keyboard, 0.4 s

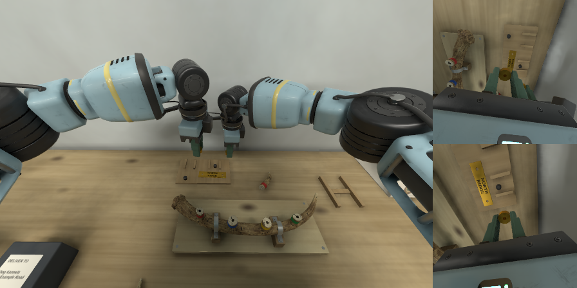R 49 413 417, 0 100 0, 1 0 100, 23. L -56 328 342, 1 100 1, 17 -1 99, 25. Base. Head 0 42. Camera 1368, 0 67 74, 100 0 0

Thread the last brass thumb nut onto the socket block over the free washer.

R> d35 r79 s37 x9 L> d8 f1 s3 x11
